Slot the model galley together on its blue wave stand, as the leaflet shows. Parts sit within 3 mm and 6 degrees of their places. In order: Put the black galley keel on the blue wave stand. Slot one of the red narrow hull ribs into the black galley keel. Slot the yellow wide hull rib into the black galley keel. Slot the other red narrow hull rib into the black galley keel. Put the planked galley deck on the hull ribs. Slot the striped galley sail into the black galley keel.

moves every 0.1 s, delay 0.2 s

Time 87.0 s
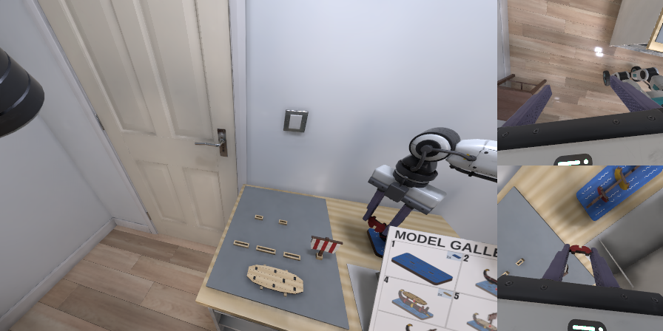C535 R598610326499600500547500412045e632537260 L369561279500600500599500511128e443505284

R550510501500516499500
R550510501500516499500
R550511501501516499500
R550512500501516499500e500501496
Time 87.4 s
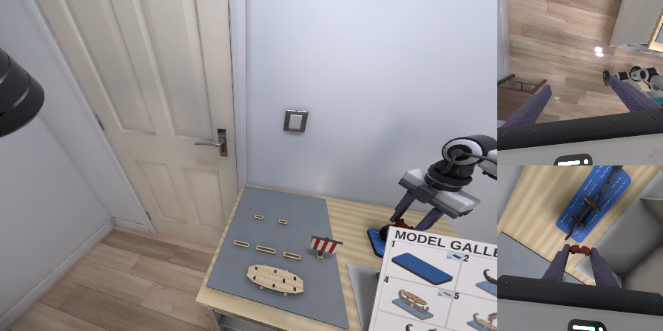C535 R621614326499600499523500403045e635540254 L369561279500600500599500511128e443505284

R549513499500516499500e499499500
R546514500500517499500e498499504
R544515499500516499500
R536516498501514500500
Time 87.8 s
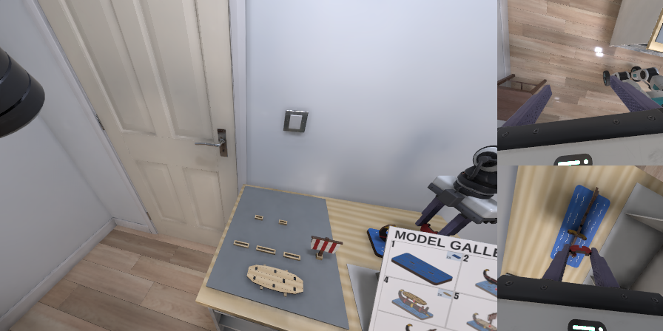C535 R643620326499600500498499400045e635541252 L369561279500600500599500511128e443505284

R526516498501512500500
R515514499500509499500
R507512500500505499500
R502507500500502499500
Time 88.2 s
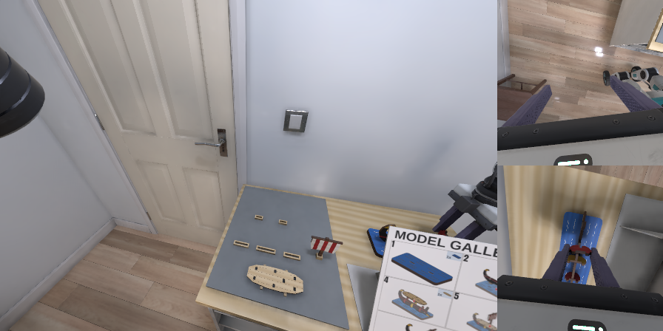C535 R657627325499600500477500403045e634542256 L369561279500600500599500511128e443505284

hold
R500500500
hold
hold
R500501500
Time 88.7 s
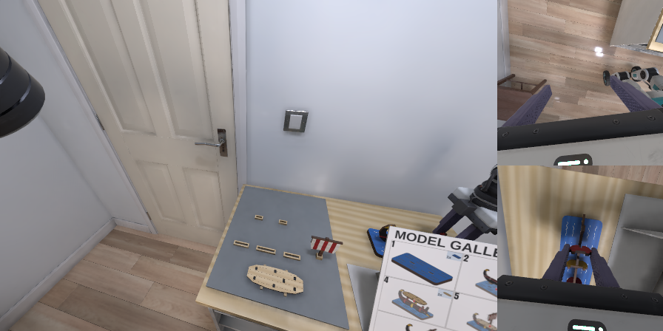C535 R658629325500600500474500403045e634542257 L369561279500600500599500511128e443505284

R500503501500500499500
R500505501
R500506500
R500505500
R500505500
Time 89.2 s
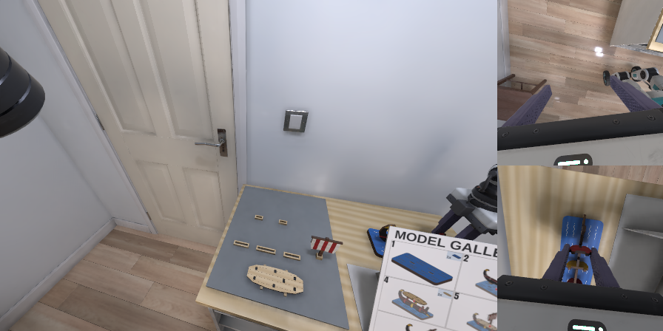C535 R658631325501600500474500403045e633543257 L369561279500600500599500511128e443505284

R500506500
R500506500
R500505500
R500505500
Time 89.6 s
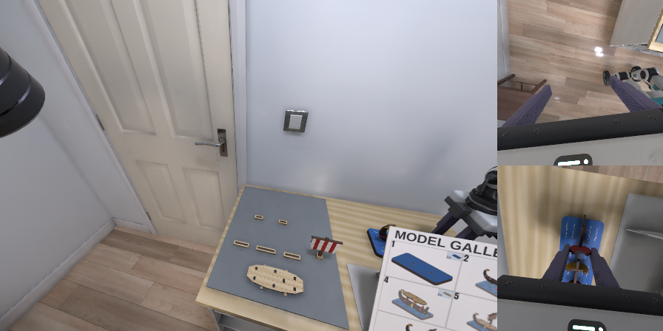C535 R658633325501600500474500403045e633543258 L369561279500600500599500511128e443505284

R500506500
R500506500
R500505500
R500505500
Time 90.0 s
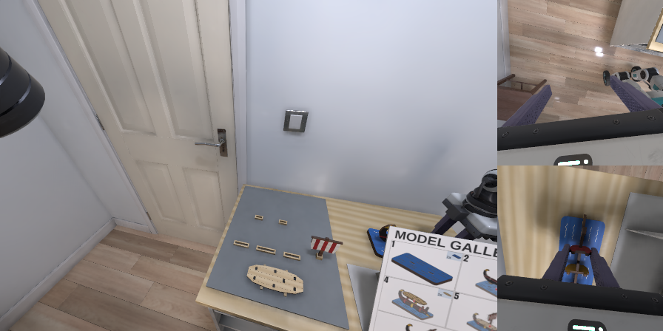C535 R658636325501600500474500403045e633544259 L369561279500600500599500511128e443505284

R500506500
R500506500
R500505500
R500504500
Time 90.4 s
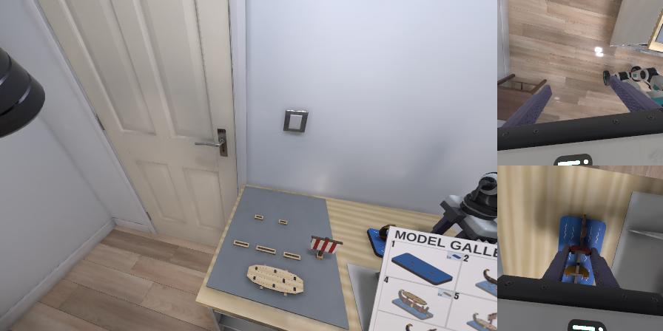C535 R658638325501600500474500403045e632545260 L369561279500600500599500511128e443505284

hold
hold
R500501500500500500515
hold
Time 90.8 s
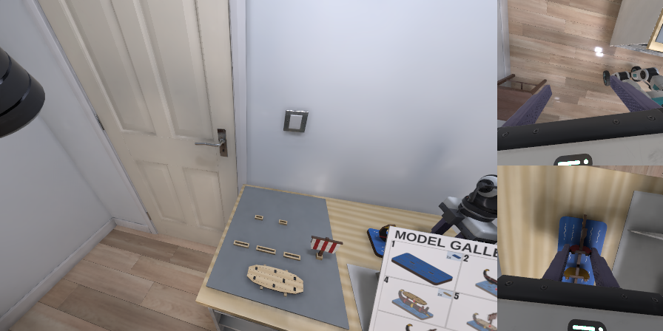C535 R658640325501600500474500403045e632545260 L369561279500600500599500511128e443505284

hold
hold
hold
R499495500
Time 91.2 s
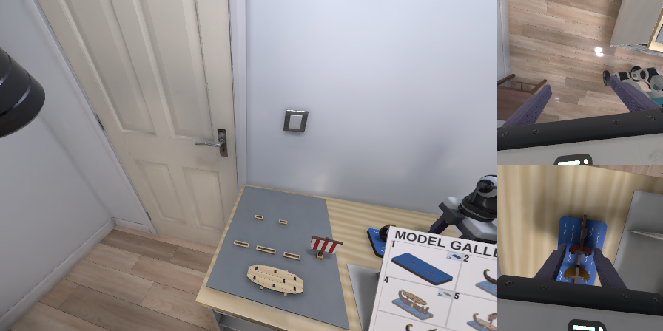C535 R658640325501600500474500403060e632545260 L369561279500600500599500511128e443505284

R499487500
R500480500
R501476500500500500518
R492474502
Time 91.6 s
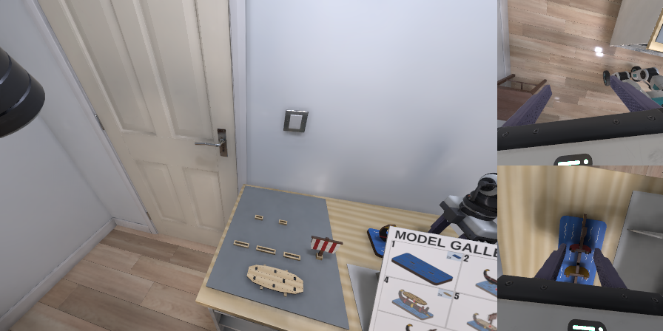C535 R658637325501600500474500403060e633544259 L369561279500600500599500511128e443505284

R479473505
R467475508
R458479509
R453483507
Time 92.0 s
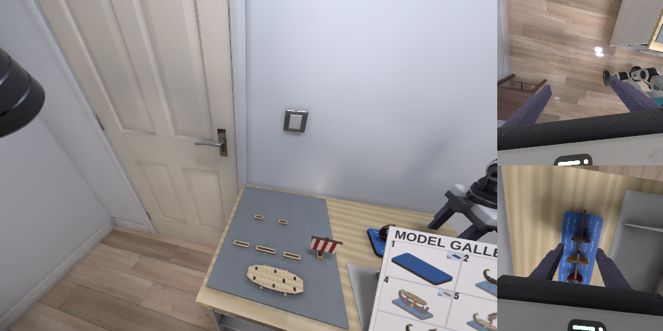C535 R654626326501600500474500403078e634542256 L369561279500600500599500511128e443505284

R451485506500500501500e498493502
R450487505e497491507
R449489504
R449492503
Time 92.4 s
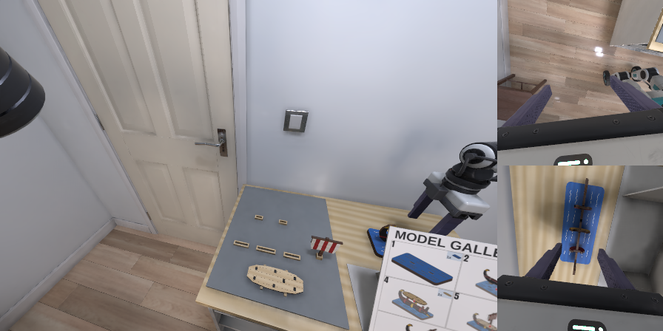C535 R634617330501600500474501403078e634540255 L369561279500600500599500511128e443505284

R450493502
R449494500
R448495499
R449497498
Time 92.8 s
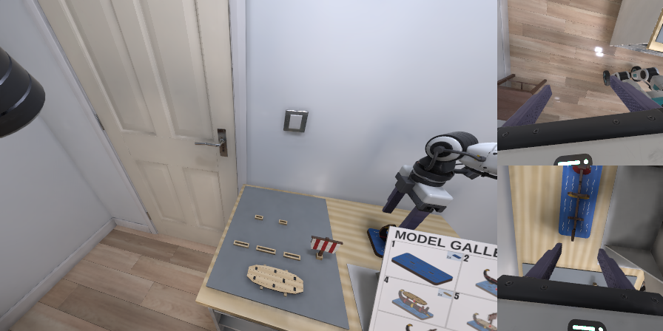C535 R611613331501600500474500403078e632537260 L369561279500600500599500511128e443505284

R449499496e488492520
R449500495500499501500e487491520
R449501494e486492520
R449504491
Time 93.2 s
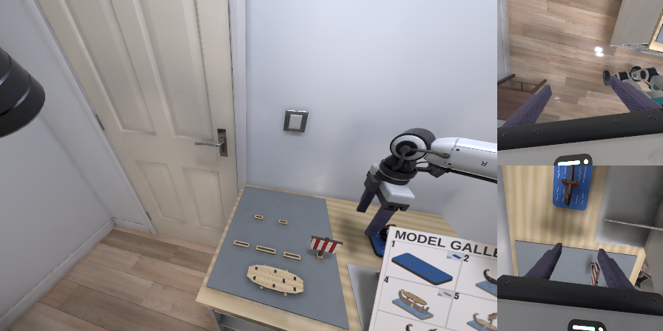C535 R588612330501600500474500403078e628534268 L369561279500600500599500511128e443505284

R450506490
R451508489
R451509487
R452512485e476497523
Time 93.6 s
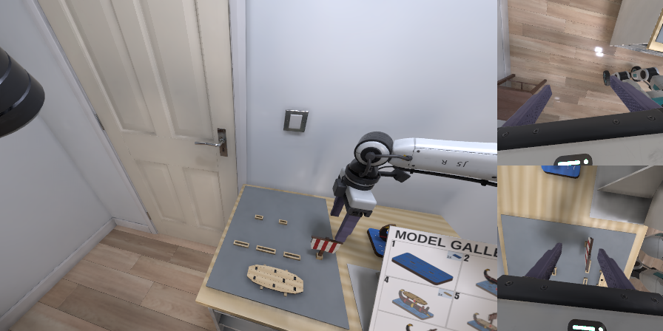C535 R565613327501600500475500403078e620531278 L369561279500600500599500511128e443505284

R454515483e474499523
R456518481e473503522
R458521480e472506521
R462524479e472508519
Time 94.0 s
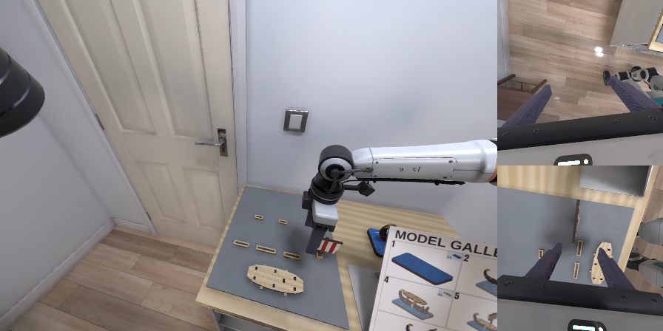C535 R544619320501600500475500403078e609531289 L369561279500600500599500511128e443505284

R466526478
R473526480
R481524484
R489520489500499502500
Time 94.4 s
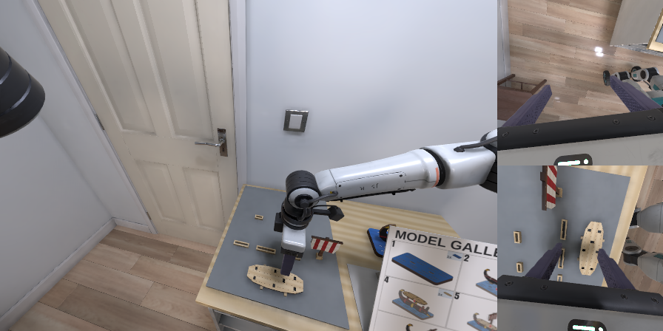C535 R527629311501600500475500403078e595534298 L369561279500600500599500511128e443505284

R494515494
R498509497
hold
hold
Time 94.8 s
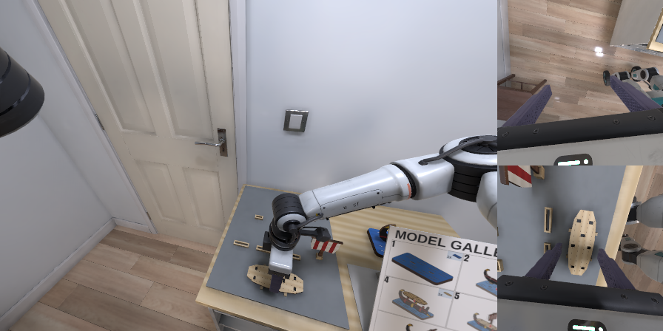C535 R521638306500600500476500403078e589540301 L369561279500600500599500511128e443505284

R500501500
R500507500
R500514499500501499500
R500515499
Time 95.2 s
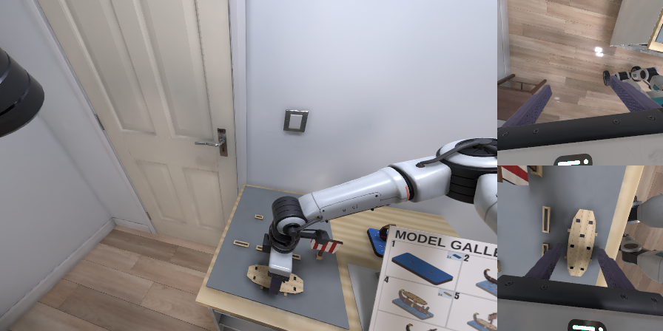C535 R521640306499600500476500403078e589540301 L369561279500600500599500511128e443505284

R500513500
R500509500
R500504500
R500501500
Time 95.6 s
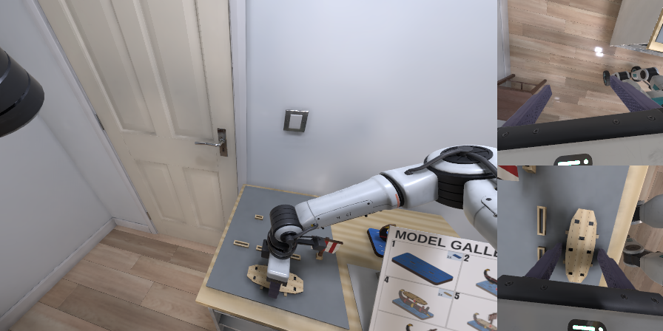C535 R521646305500600500475500403078e588544302 L369561279500600500599500511128e443505284

hold
R500501500500500500469
hold
hold
hold
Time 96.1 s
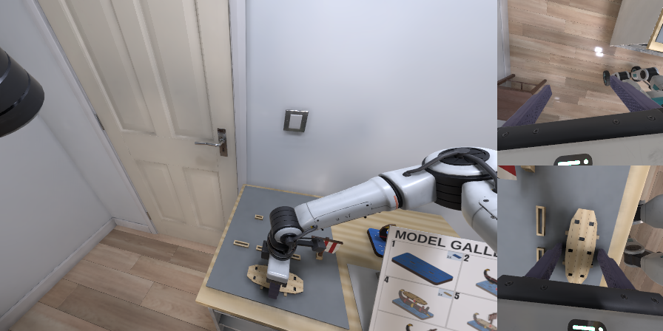C535 R521647305500600500475500403078e587545302 L369561279500600500599500511128e443505284

hold
hold
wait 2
R500494500
R500487501
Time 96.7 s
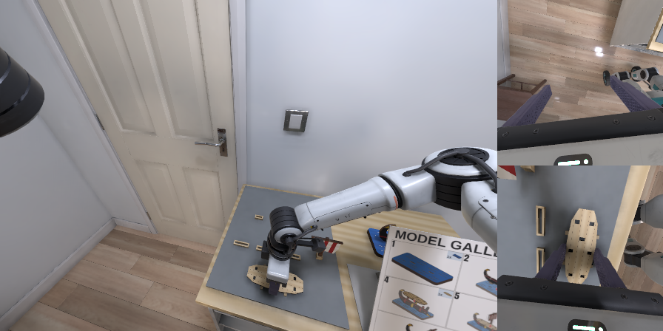C535 R521647305500600500475500403059e587545302 L369561279500600500599500511128e443505284

R502478502
R505471504e509481496
R512464509e517476492
R520460514e525476487
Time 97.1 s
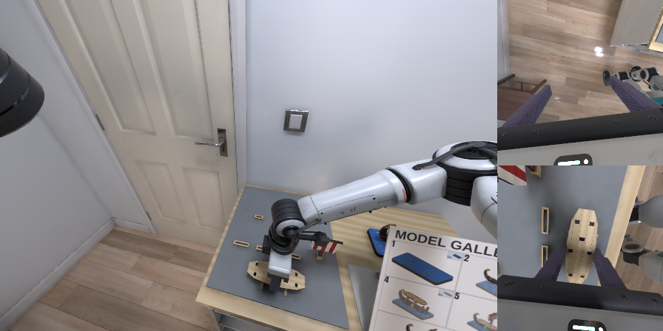C535 R521639306500600500475500403059e589542302 L369561279500600500599500511128e443505284

R529462518
R536466520
R541471520
R546476519
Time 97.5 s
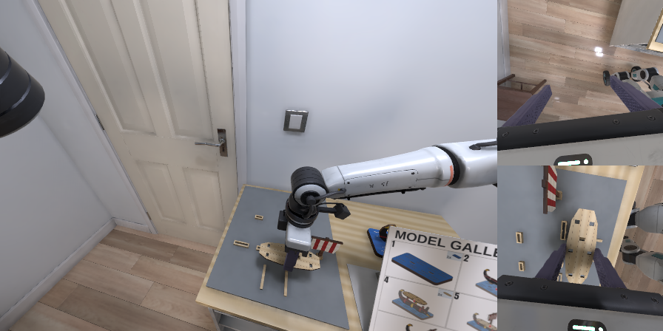C535 R532623313500600500475500403059e599532296 L369561279500600500599500511128e443505284

R549481518
R550484517
R551487515e524500474
R552489513e522502474
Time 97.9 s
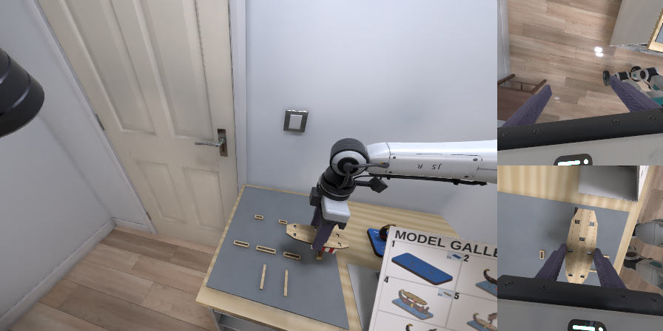C535 R553612321500600500475500403059e614530284 L369561279500600500599500511128e443505284

R553492512e520503474
R554495511
R554496509
R554497508
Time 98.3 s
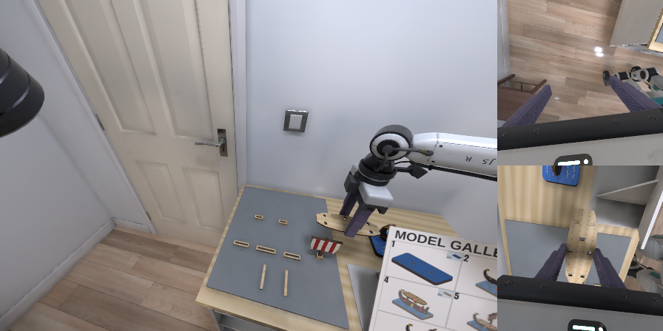C535 R576608326499600500475500403059e625531272 L369561279500600500599500511128e443505284

R554498507
R555500505
R555502503
R555504503
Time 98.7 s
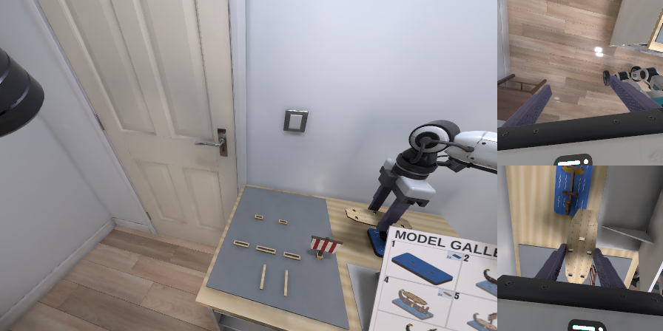C535 R600607330499600500475500403059e631535262 L369561279500600500599500511128e443505284

R555506501500501499500
R554507500
R554509498e502502494
R552512496e501499496
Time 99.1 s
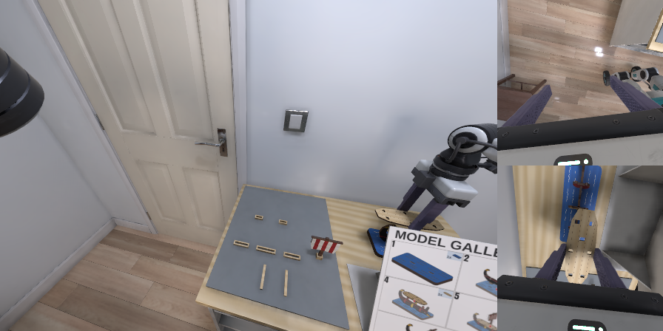C535 R625609330499600500474499403059e634538256 L369561279500600500599500511128e443505284

R542518496e501502498
R529523496
R513526498
R500527501
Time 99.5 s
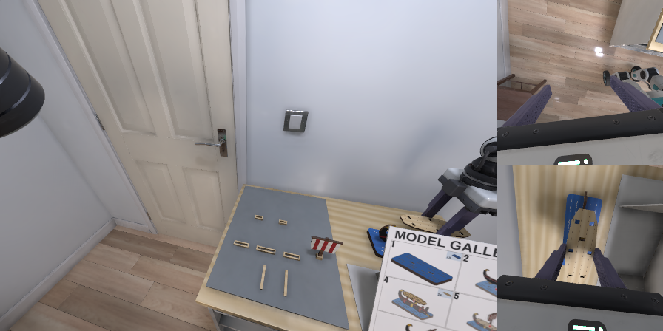C535 R645616328500600500474499403059e634539255 L369561279500600500599500511128e443505284

R494525502
R493521502
R493517502
R494513501
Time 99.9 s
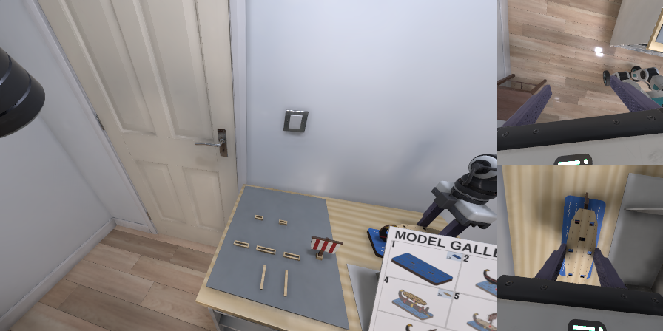C535 R646627328500600500474500403059e634541256 L369561279500600500599500511128e443505284

R496507501
hold
R500499500
hold
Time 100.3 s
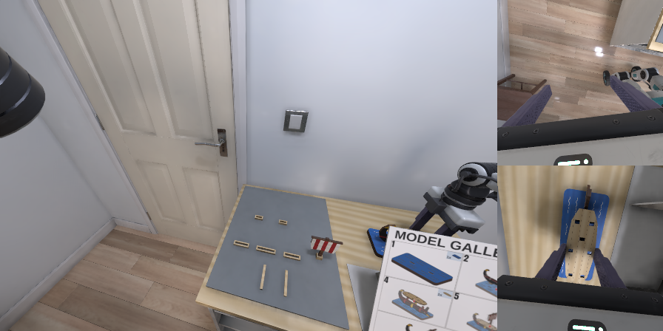C535 R644632329500600500474500403059e633542258 L369561279500600500599500511128e443505284

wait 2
R500501500
R500504500
R501505500
R501505500
R501504500
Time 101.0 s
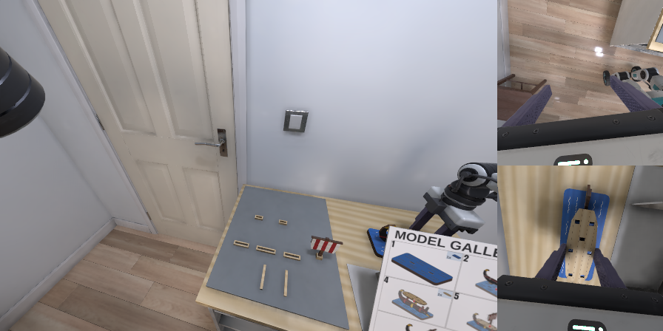C535 R644632329500600500474500403059e633542258 L369561279500600500599500511128e443505284

R502502500
R504501499
R505502499
hold
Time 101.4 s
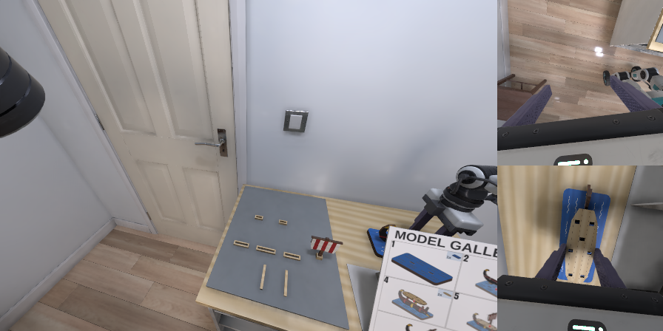C535 R645634329500600500474500403059e633543259 L369561279500600500599500511128e443505284

R501501500
R499503500
R498504500
R498505500
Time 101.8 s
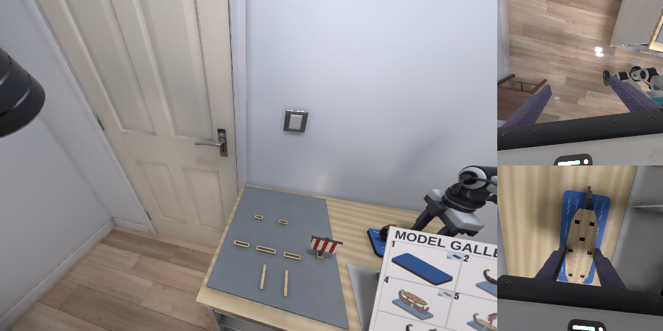C535 R646634329500600500474500403059e633543259 L369561279500600500599500511128e443505284

R498503500
hold
hold
R500502500500500500519
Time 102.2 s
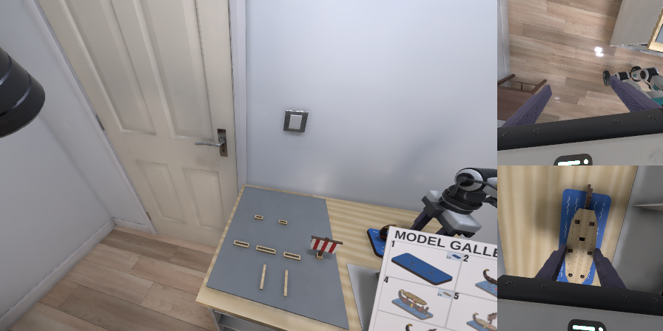C535 R645636329500600500474500403059e633543259 L369561279500600500599500511128e443505284

hold
hold
hold
R500499501
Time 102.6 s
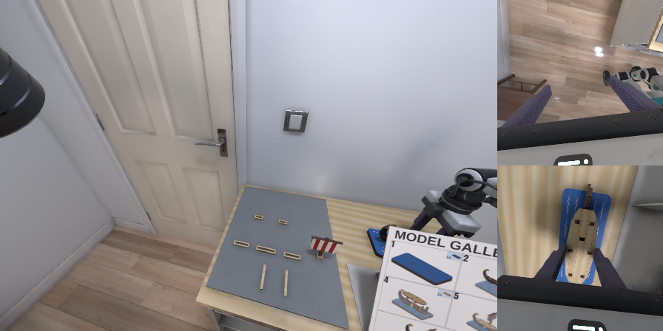C535 R645636329500600500474500403071e633543259 L369562279500600500599500511128e443505284

R500493501
R499486501500500500460
R495480501500500500460
R488476502500500500460
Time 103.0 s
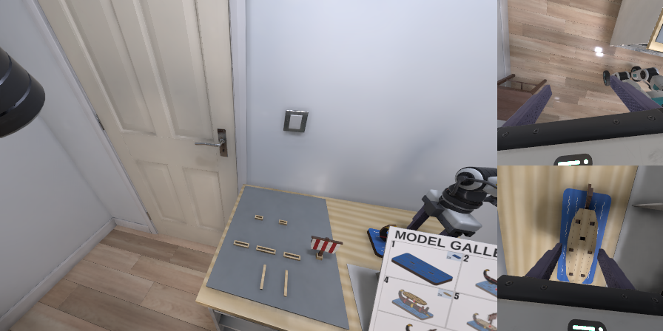C535 R645634329500600500474500403078e633543259 L369561279500600500599500511128e443505284

R476474503500500500460
R464474503500500500477
R457476502
R455480500e498493503
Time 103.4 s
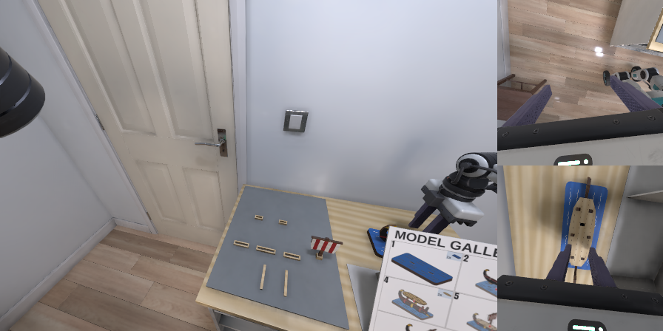C535 R637624330501600501474501403036e634541256 L369561279500600500599500511128e443505284

R453484498e498492504
R452486496e497493506
R452489495499499501500
R451490495
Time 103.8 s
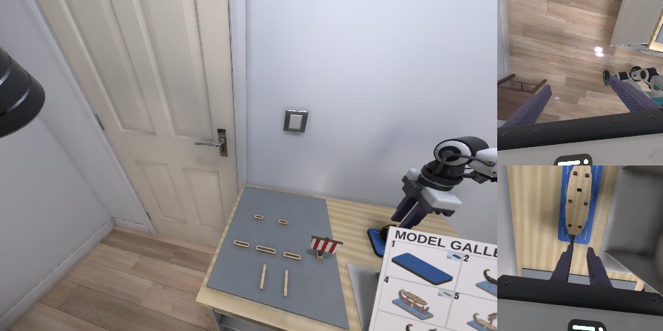C535 R616615330501600501474501403030e633538257 L369561279500600500599500511128e443505284

R451492494
R451494493500500501500
R451496492
R451498492
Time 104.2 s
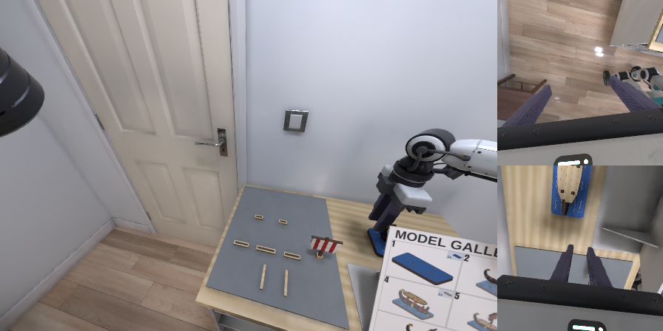C535 R594611327501600500475500403030e631536261 L369561279500600500599500511128e443505284

R452501492e486489521
R454503493
R462507494
R471512495
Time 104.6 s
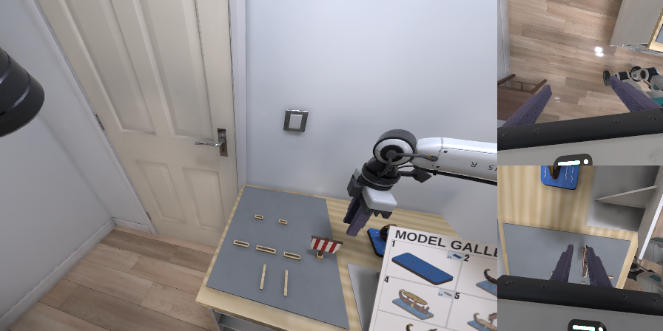C535 R573610324501600500475500403030e626532270 L369561279500600500599500511128e443505284

R481513497
R491512499500499501500
R497508500
hold
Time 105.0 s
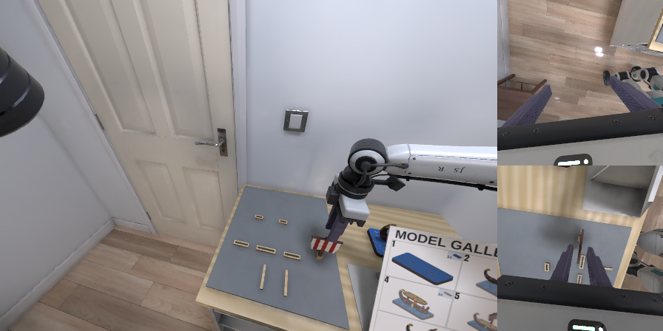C535 R561615322500600500475500403030e620531278 L369561279500600500599500511128e443505284

hold
R501508500
R501517501500501500500
R501523501
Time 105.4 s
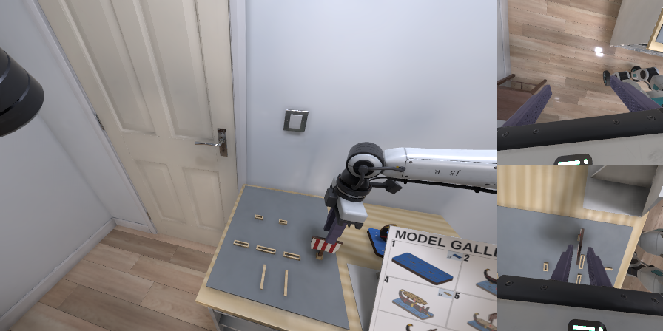C535 R561617322500600500476500403030e620532279 L369561279500600500599500511128e443505284

R500526500
R500526500
R500524500
R500519500
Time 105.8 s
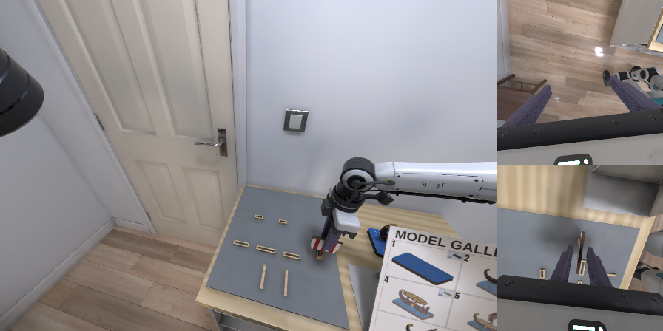C535 R561627322500600500475500403030e619535280 L369561279500600500599500511128e443505284

R500514500
R500509500e497500503
R500505500
hold
